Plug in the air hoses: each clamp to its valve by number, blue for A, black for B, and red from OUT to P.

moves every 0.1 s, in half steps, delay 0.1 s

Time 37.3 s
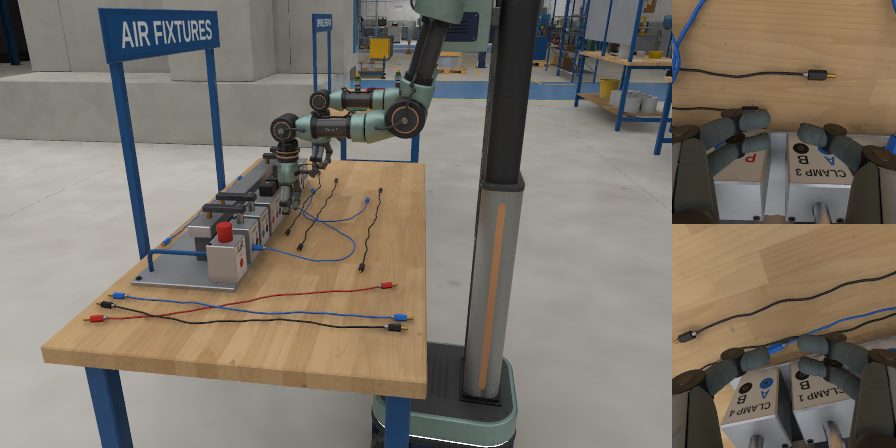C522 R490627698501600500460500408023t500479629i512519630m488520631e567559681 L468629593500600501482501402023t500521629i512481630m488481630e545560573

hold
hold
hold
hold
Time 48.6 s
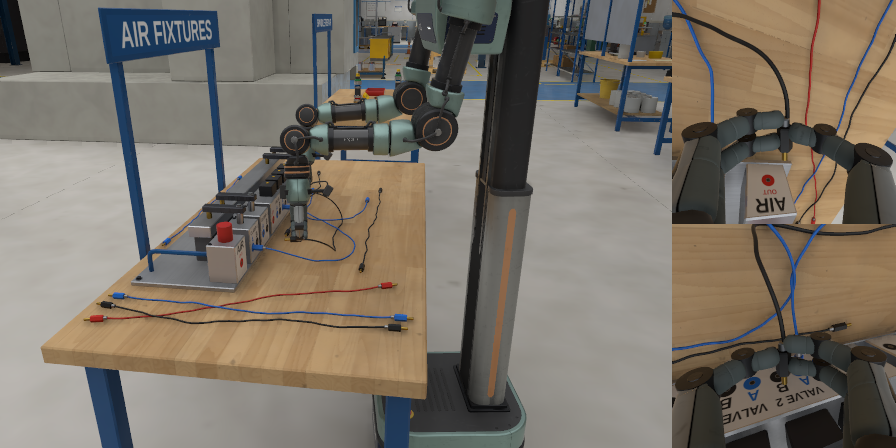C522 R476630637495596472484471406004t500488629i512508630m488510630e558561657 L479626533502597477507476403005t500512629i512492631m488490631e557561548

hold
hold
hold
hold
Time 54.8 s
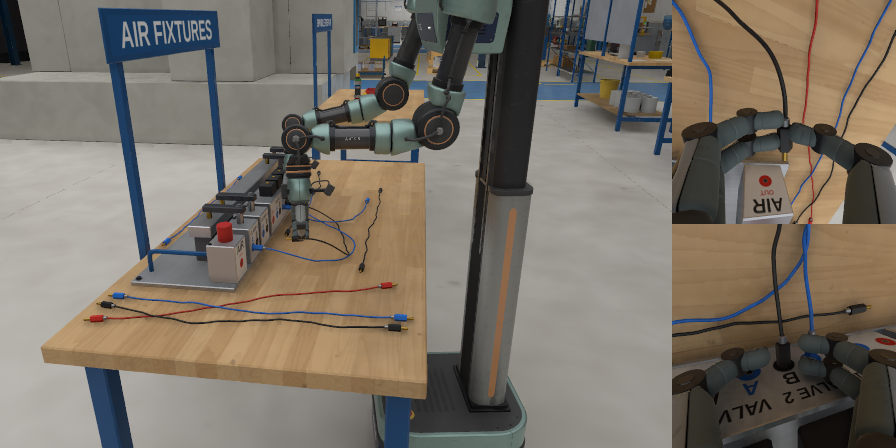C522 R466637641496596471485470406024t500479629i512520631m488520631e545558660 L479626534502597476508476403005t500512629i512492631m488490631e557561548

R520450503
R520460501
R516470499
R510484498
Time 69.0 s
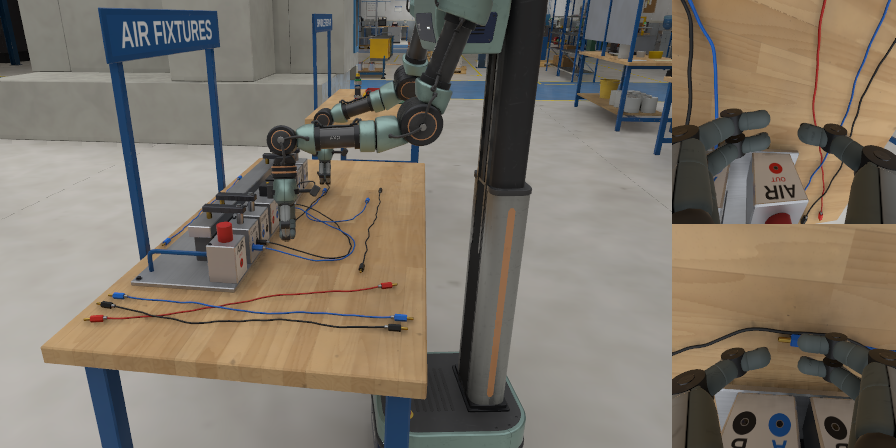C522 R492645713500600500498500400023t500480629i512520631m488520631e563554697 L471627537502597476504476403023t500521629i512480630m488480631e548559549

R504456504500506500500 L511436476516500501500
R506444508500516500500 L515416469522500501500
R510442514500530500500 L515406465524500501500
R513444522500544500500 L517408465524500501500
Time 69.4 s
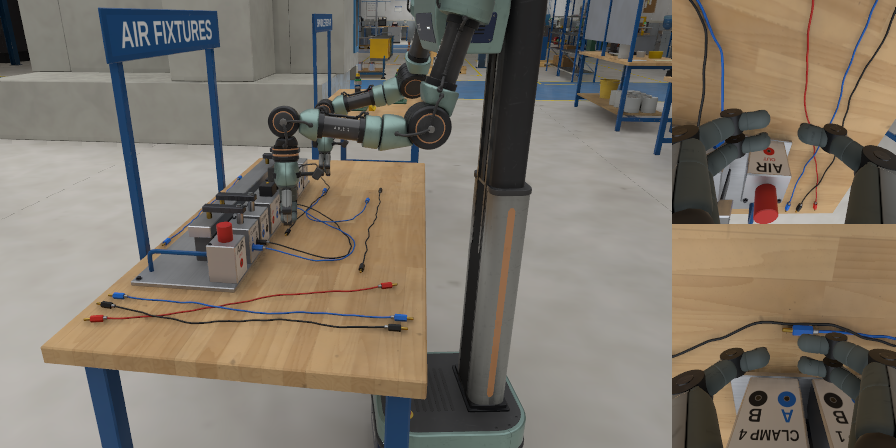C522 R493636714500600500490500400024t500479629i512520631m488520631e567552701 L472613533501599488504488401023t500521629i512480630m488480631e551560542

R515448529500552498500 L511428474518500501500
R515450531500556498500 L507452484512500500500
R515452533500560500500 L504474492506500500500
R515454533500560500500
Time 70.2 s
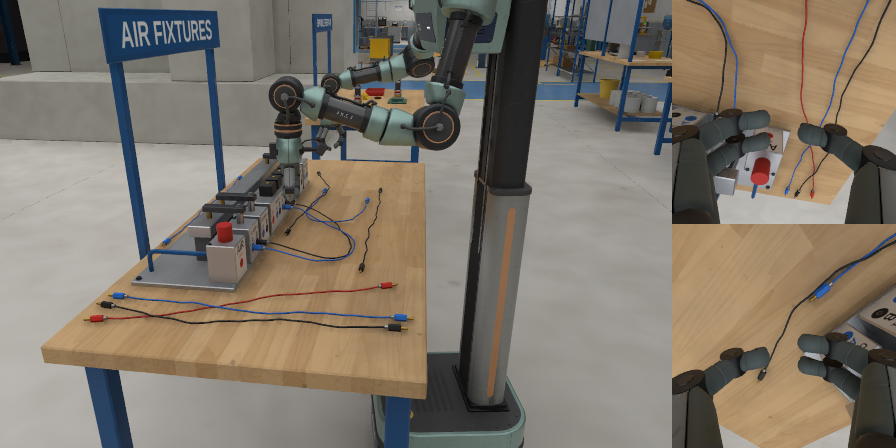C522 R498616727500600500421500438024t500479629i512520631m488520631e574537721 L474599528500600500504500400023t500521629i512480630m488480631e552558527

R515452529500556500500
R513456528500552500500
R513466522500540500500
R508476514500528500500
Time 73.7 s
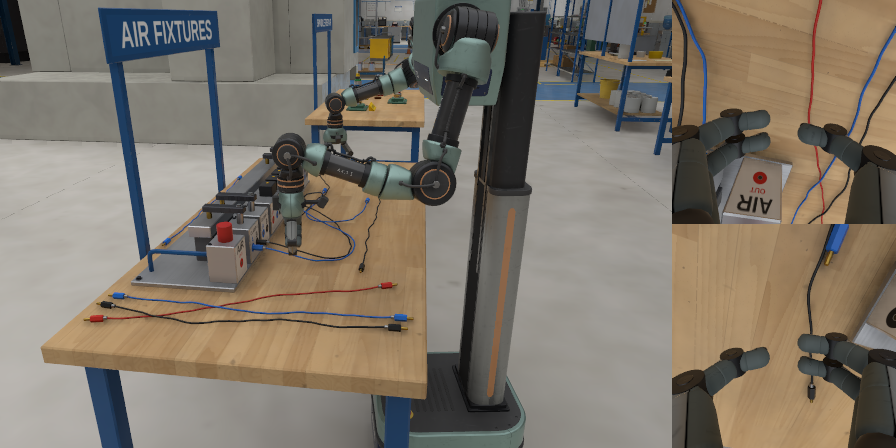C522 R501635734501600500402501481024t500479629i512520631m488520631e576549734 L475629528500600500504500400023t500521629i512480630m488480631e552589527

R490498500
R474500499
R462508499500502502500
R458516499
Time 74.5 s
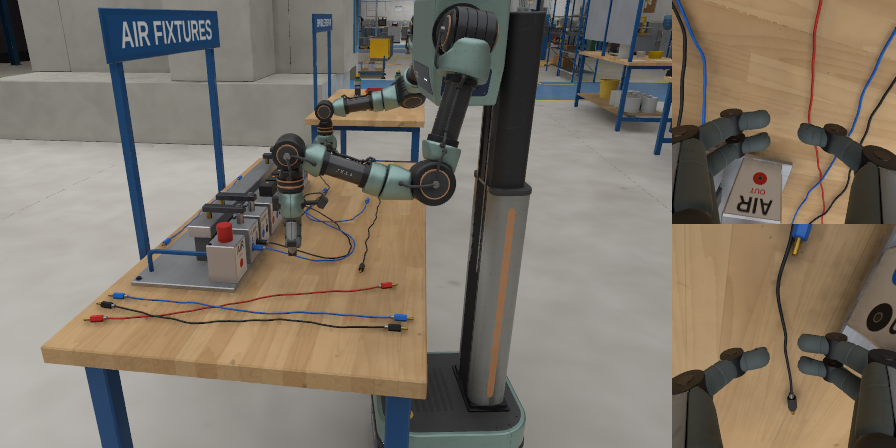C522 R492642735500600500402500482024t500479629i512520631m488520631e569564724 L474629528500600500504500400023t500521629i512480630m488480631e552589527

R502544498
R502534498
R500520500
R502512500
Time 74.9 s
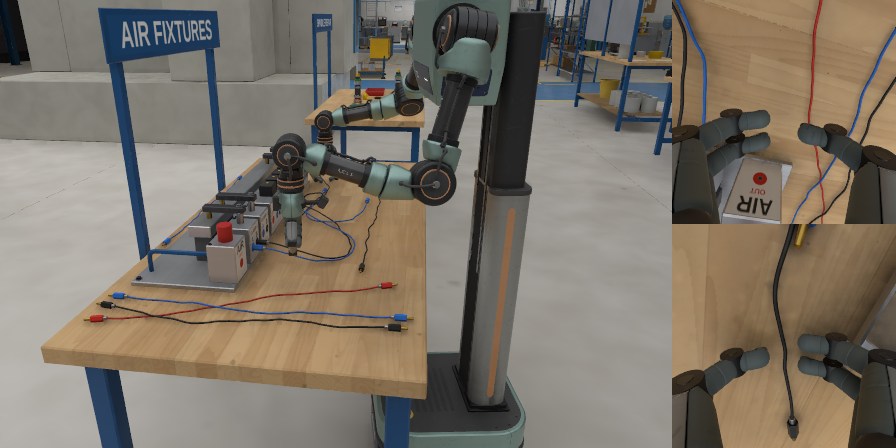C522 R492651734500600500402500482024t500479629i512520631m488520631e567570718 L475629528500600500504500400023t500521629i512480630m488480631e552589527

hold
hold
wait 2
Rt500504500i500496500m500496500
Rt500505500i500495500m500495500
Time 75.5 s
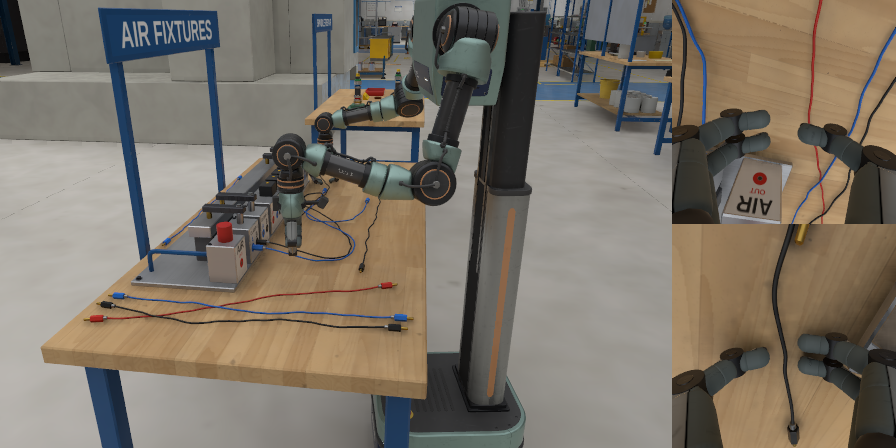C522 R492652735500600500402500482024t500479629i512520631m488520631e566571717 L475629528500600500504500400023t500521629i512480630m488480631e552589527

Ri500495500m500495500
Rt500504500i500495500m500495500
Ri500495500m500495500
Rt500503500i500495500m500495500
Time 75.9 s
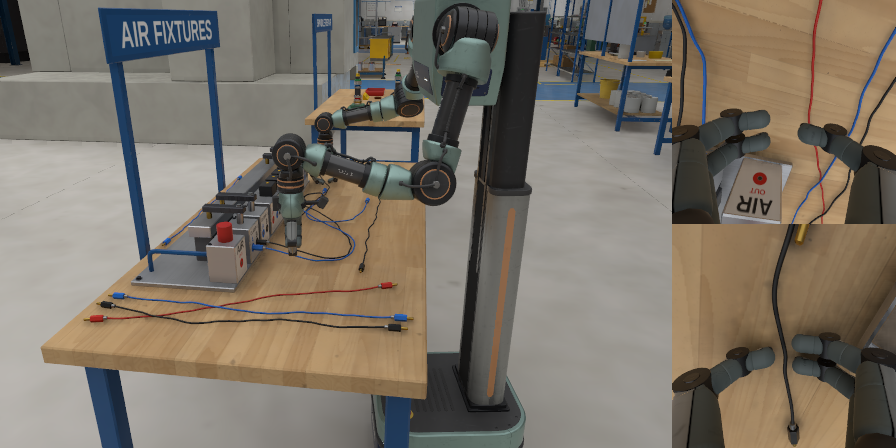C522 R492652735500600500402500482013t500484629i512514631m488514631e566571717 L475629528500600500504500400023t500521629i512480630m488480631e552589527

Rt500503500i500495500m500495500
Rt500504500i500495500m500495500
Rt500504500i500495500m500495500
Rt500504500i500495500m500495500
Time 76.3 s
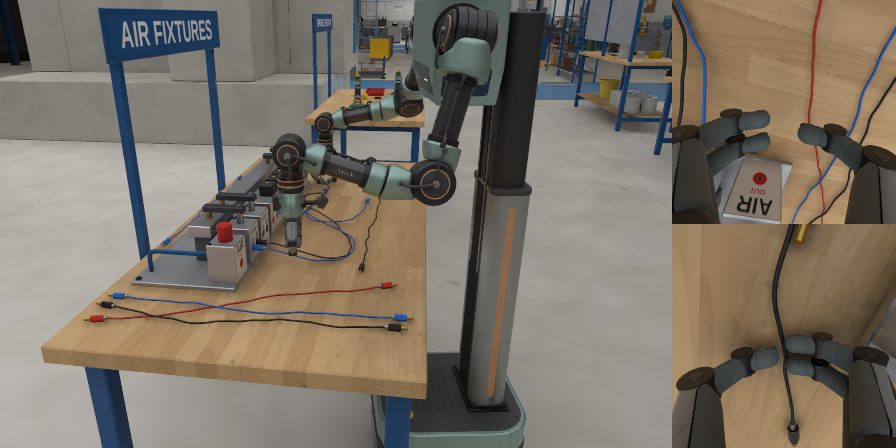C522 R492652735500600500402500482004t500488629i512508631m488508631e566571717 L475629528500600500504500400023t500521629i512480630m488480631e552589527

Rt500504500i500495500m500495500
Rt500504500i500494500m500495500
Rt500505500m500495500
Rt500500499i500498499m500498499
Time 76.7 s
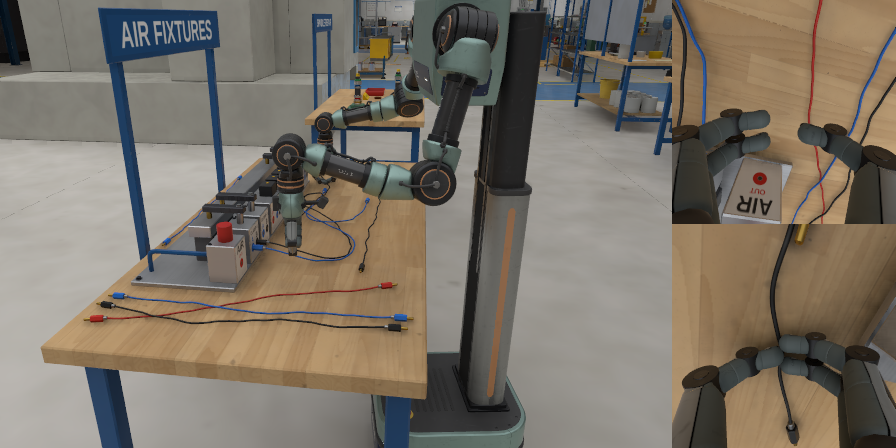C522 R492652735500600500402500482000t500491630i512504632m488504632e566571717 L475629528500600500504500400023t500521629i512480630m488480631e552589527

Rt500511493i500491494m500491494
Rt500520484i500483487m500483487
R502494500t500526477i500478482m500478482
R502488498m500479483
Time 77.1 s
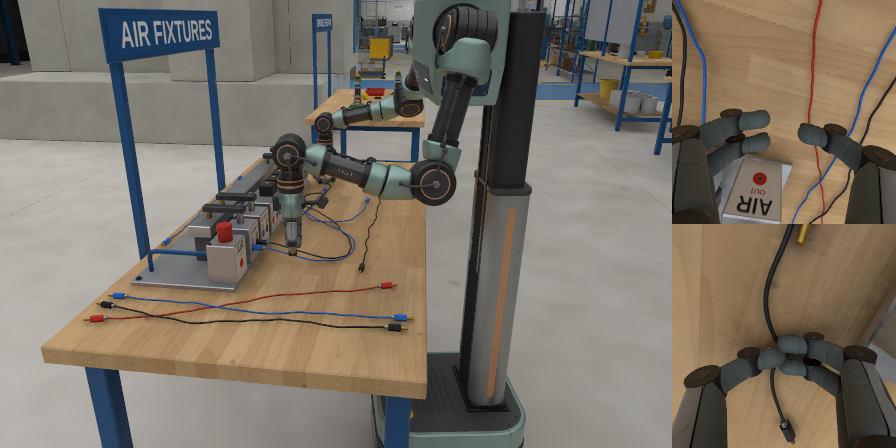C522 R492652735500600500402500482000t500493630i512502631m488502631e566571717 L475629528500600500504500400023t500521629i512480630m488480631e552589527

R502474498500502500500
R500458498500504500500i500478483m500478483
R500442500500506500500
R500436498500508500500t500524477i500478482
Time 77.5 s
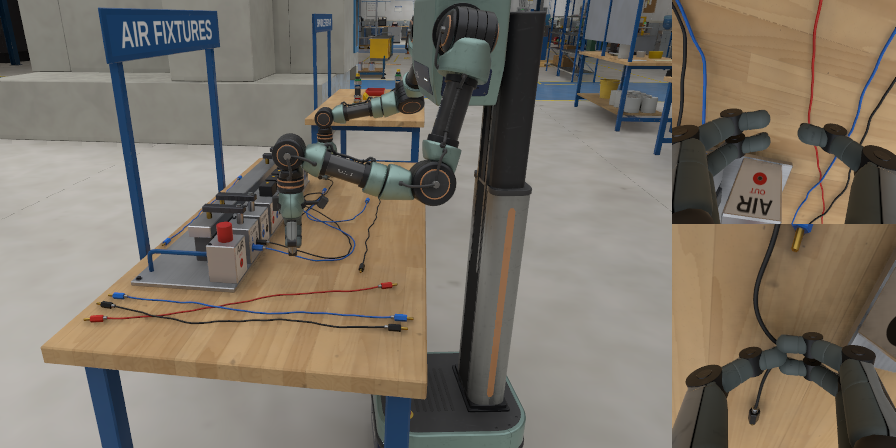C522 R492646734500600500401500484000t500493630i512502631m488502631e568569720 L475629528500600500504500400023t500521629i512480630m488480631e552589527

R494442502500512500500m500478482
R486454510498516500500
R475476521498518500500
R469498529500520500500
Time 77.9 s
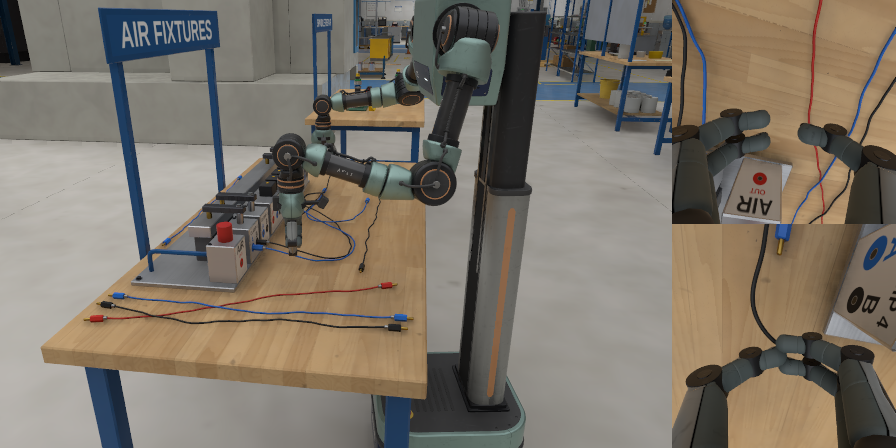C522 R489636736500600500400500493000t500493630i512501632m488502631e568563725 L475629528500600500504500400023t500521629i512480630m488480631e552589527

R471522527500518500500
R479540521500512500500
R490550512
R496554508502502500500
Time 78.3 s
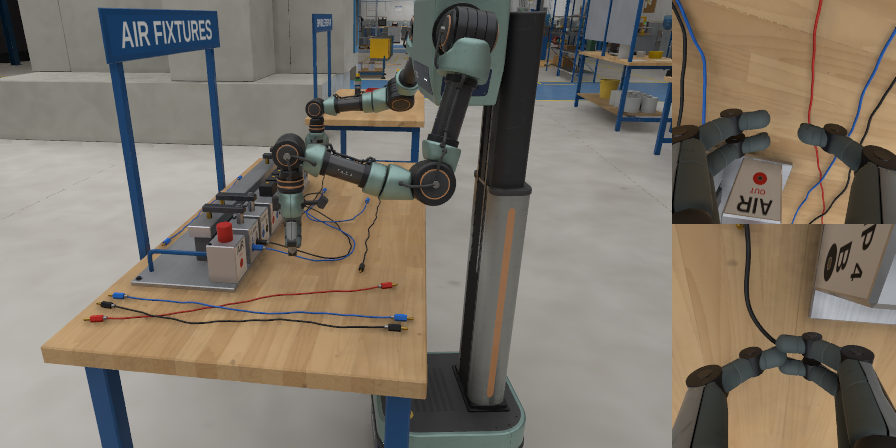C522 R484642741500600499400500504000t500494630i512501632m488502631e560567721 L474629528500600500504500400023t500521629i512480630m488480631e552589527

R500546506
R500532502
R502516500
hold
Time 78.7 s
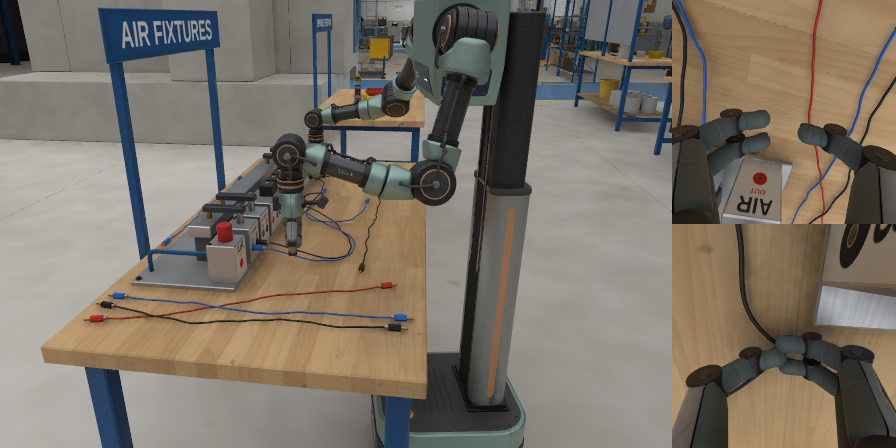C522 R483650742500600500400500505000t500494630i512501632m488502631e555570716 L475629528500600500504500400023t500521629i512480630m488480631e552589527

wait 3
Rm500478482
Rt500520481i500484486m500483486
Rt500505492i500499494m500499494
Rt500490499i500515499m500514499
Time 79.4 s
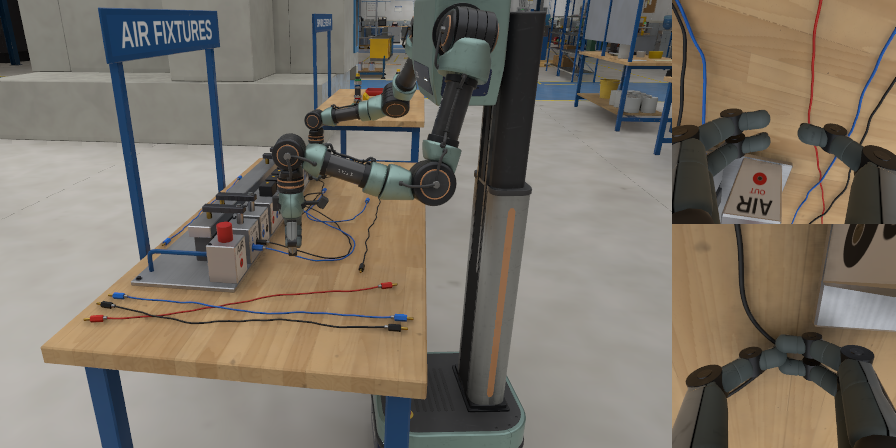C522 R483651742500600500400500505000t500493630i512501632m488502631e555571715 L475629528500600500504500400023t500521629i512480630m488480631e552589527

Rt500485500i500519499m500518499
Rt500482502i500521502m500520502
Rt500490501i500516500m500516501
Rt500497500i500510500m500511501
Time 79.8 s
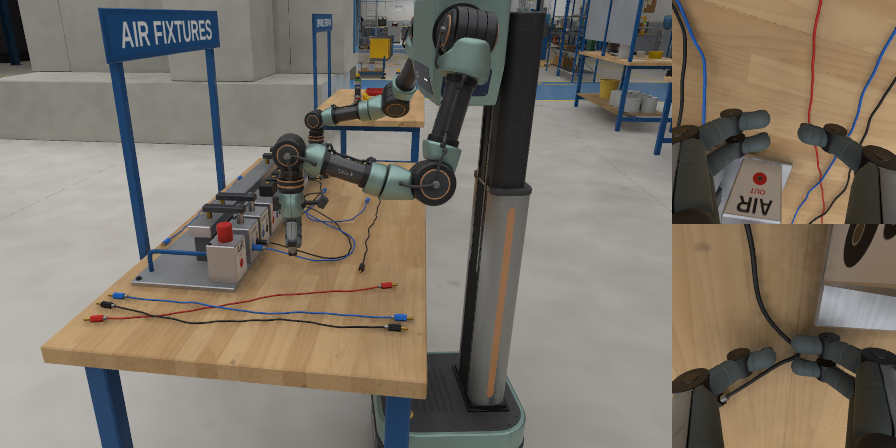C522 R483651742500600500400500505018t500482629i512517630m488517630e555571715 L475629528500600500504500400023t500521629i512480630m488480631e552589527

Ri500506500
Ri500502500
Ri500499500m500500501
Ri500497500m500498500
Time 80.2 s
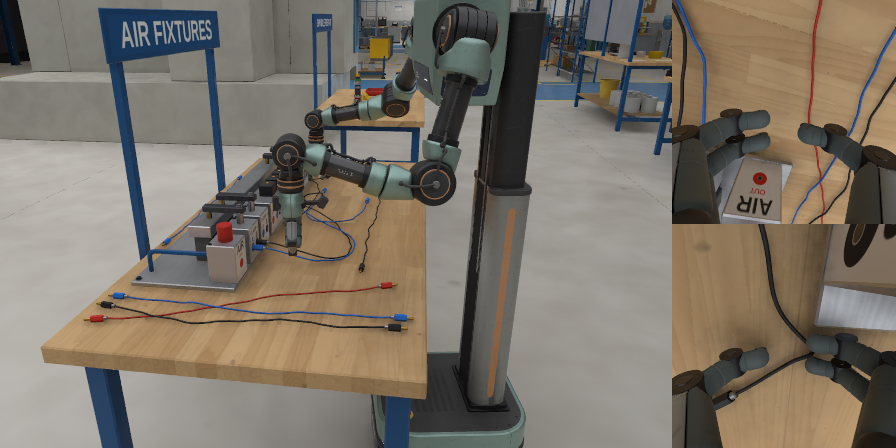C522 R483651742500600500400500505032t500478629i512527630m488527630e555571715 L475629528500600500504500400023t500521629i512480630m488480631e552589527

Ri500496500m500497500
Ri500495500m500496500
Ri500495500m500496500
Ri500495500m500496500
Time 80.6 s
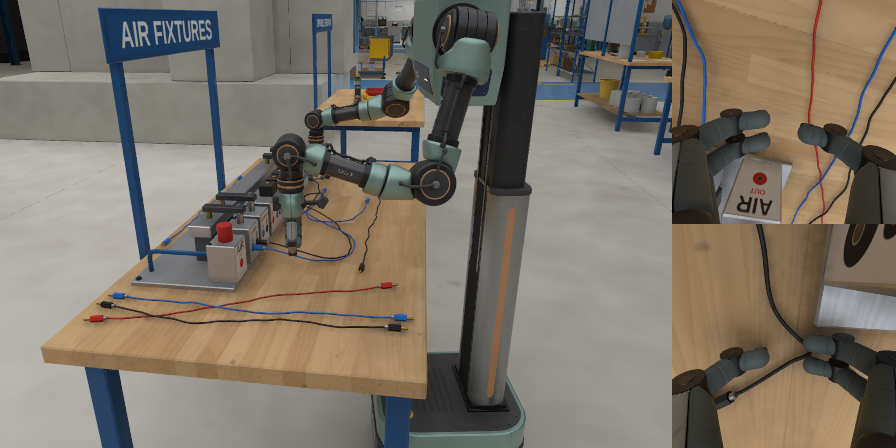C522 R483651742500600500400500505029t500478629i512524630m488524631e555571715 L475629528500600500504500400023t500521629i512480630m488480631e552589527

hold
Rm500498500
hold
hold
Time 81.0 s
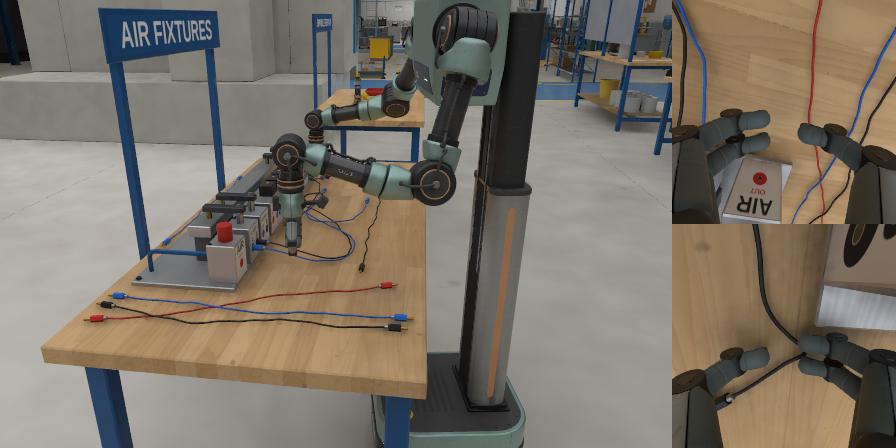C522 R483651742500600500400500505024t500479629i512520630m488520630e555571715 L475629528500600500504500400023t500521629i512480630m488480631e552589527

R502488498i500499500
R502478500i500499501
R502462500
R502448500
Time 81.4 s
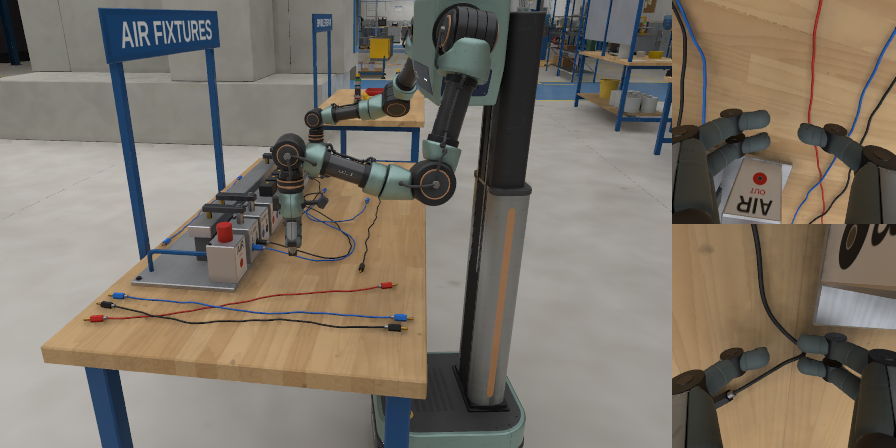C522 R483649742500600500400500505024t500479629i512519631m488519630e556570716 L475629528500600500504500400023t500521629i512480630m488480631e552589527

R502440498
R502442500m500501501
R502456498i500500499
R502470498
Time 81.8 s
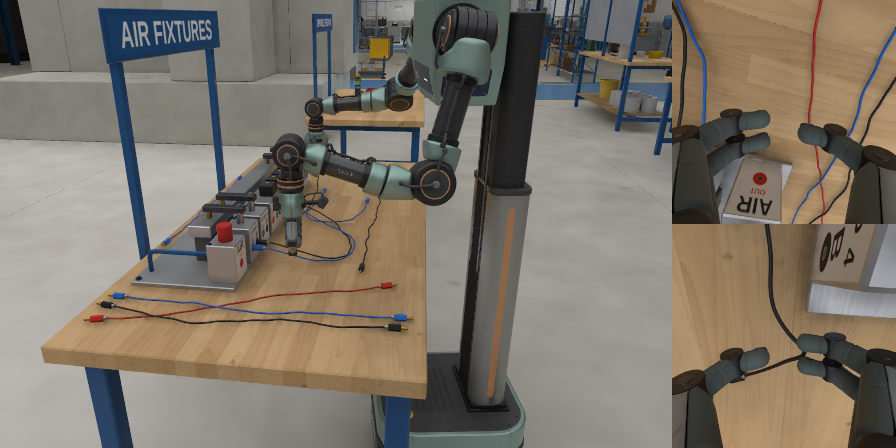C522 R483638743500600500400500504024t500479629i512519631m488519631e559566721 L475629528500600500504500400023t500521629i512480630m488480631e552589527

R502484498i500501499
hold
hold
Rm500500499
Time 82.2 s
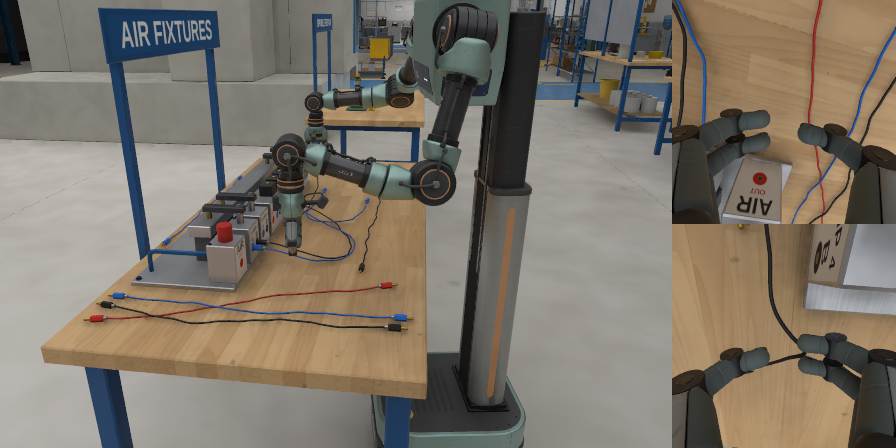C522 R483635742500600500400500505024t500479629i512520630m488520631e560564723 L475629528500600500504500400023t500521629i512480630m488480631e552589527

hold
Rt500493500i500509500m500508499
R504500500t500486503i500520505m500520504
R506502500t500483510i500532516m500532516
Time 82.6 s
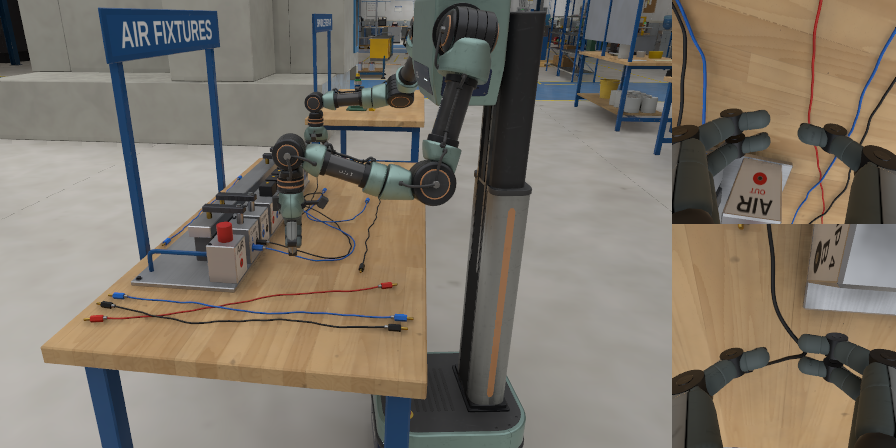C522 R483635742500600500400500505026t500478629i512521630m488521631e560564723 L475629528500600500504500400023t500521629i512480630m488480631e552589527

R510504500t500481516i500531516m500532516
R510504500i500523511m500524511
R512506500m500513504
R512506500i500502502m500504502
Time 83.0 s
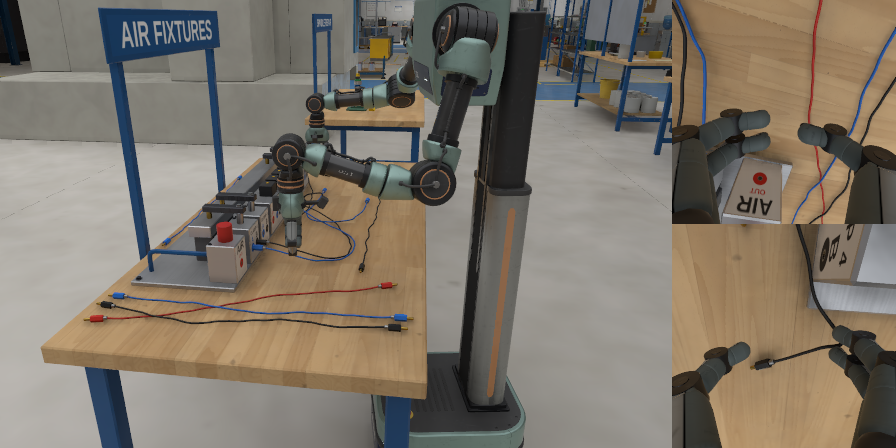C522 R485636743500600500400500505083t500456644i512557647m488556647e561564723 L475629528500600500504500400023t500521629i512480630m488480631e552589527

R512508498i500496501m500498501
R512508498t500500499i500492501m500494500
R514508498500500502500i500490501m500491500
R514506500t500499500i500490500m500491500
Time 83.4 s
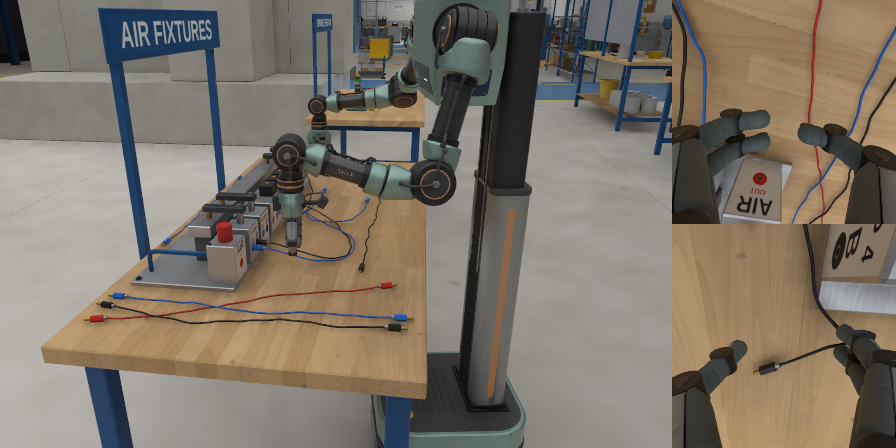C522 R487638743500600500400500505086t500454646i512557648m488558648e562564723 L475629528500600500504500400023t500521629i512480630m488480631e552589527

R512506500i500491499m500492499
R508506500i500492498m500493498
R508504500i500494498m500495498
R506502498m500497499
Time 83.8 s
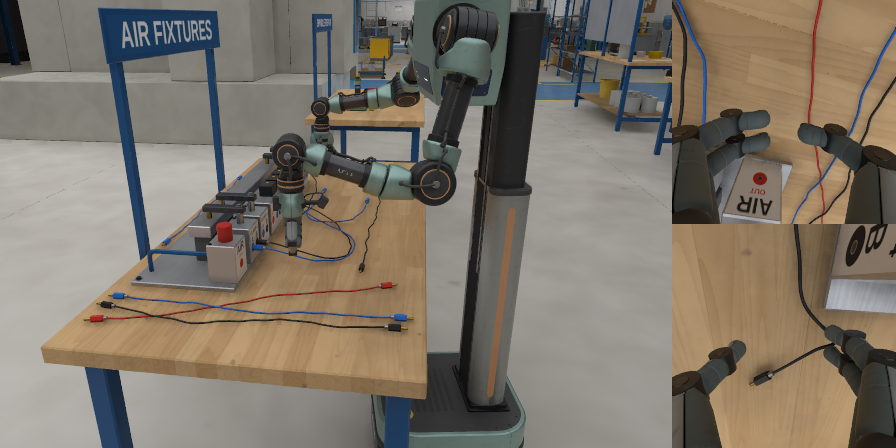C522 R489640743499600500400499505076t500453646i512546648m488547648e565564724 L475629528500600500504500400023t500521629i512480630m488480631e552589527

hold
hold
hold
Ri500501500
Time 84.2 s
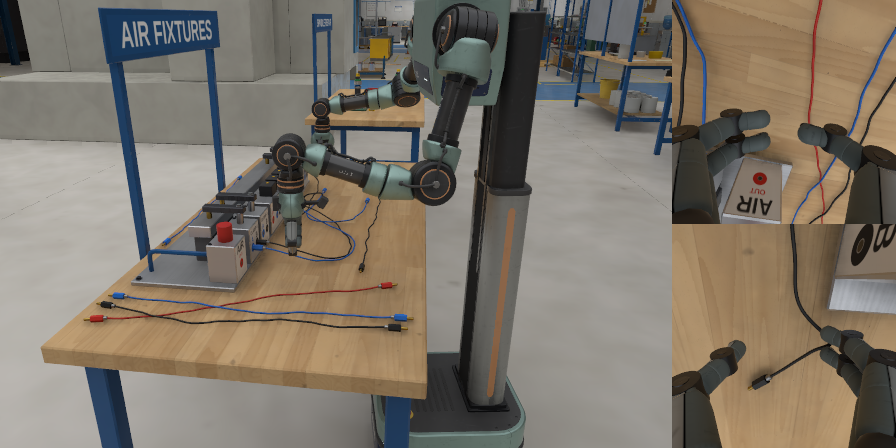C522 R489640743500600500400500505073t500453646i512543647m488544647e565564724 L475629528500600500504500400023t500521629i512480630m488480631e552589527

hold
Ri500502500m500501500
hold
hold
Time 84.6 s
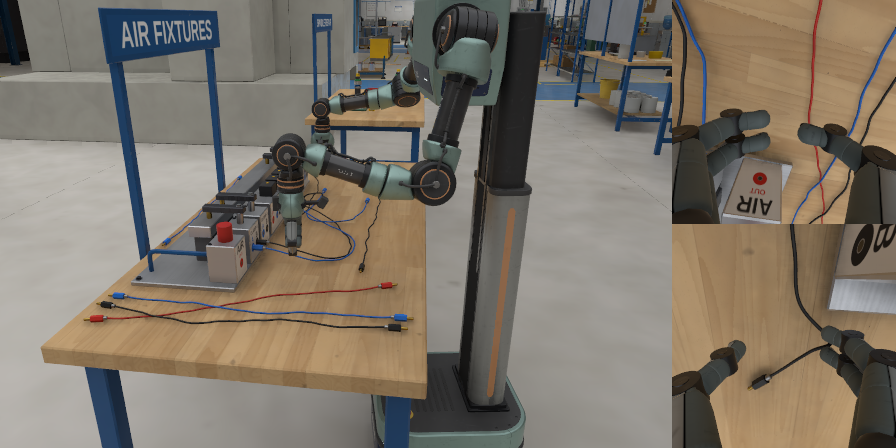C522 R489640743500600500400500505074t500453646i512544647m488544647e565564724 L475629528500600500504500400023t500521629i512480630m488480631e552589527

Ri500501500m500501500
Ri500501500m500502500
R504498500500496500500t500493500i500509500m500510500
R504498504500490500500t500490499i500514499m500515499
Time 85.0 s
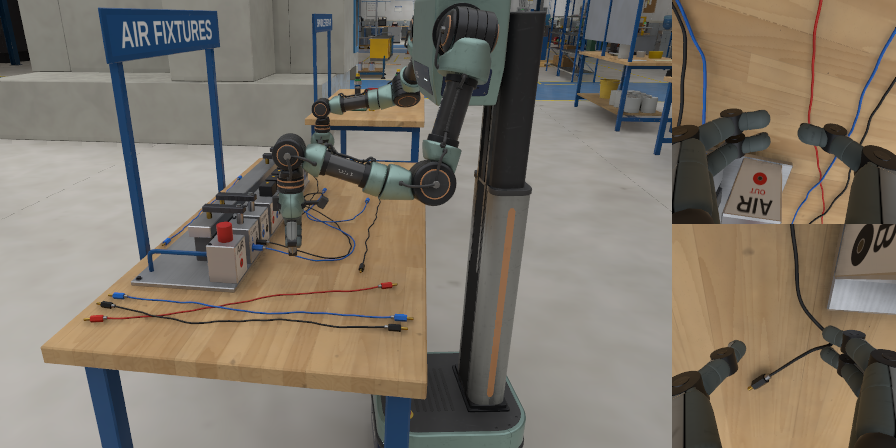C522 R489640743500600500400500505075t500453646i512545647m488545647e565564724 L475629528500600500504500400023t500521629i512480630m488480631e552589527

R506500508500482500500t500491500i500515499m500515499
R506502512500470500500i500511499m500511499
R509504516502460500500m500507499
R507504518502456500500t500499500
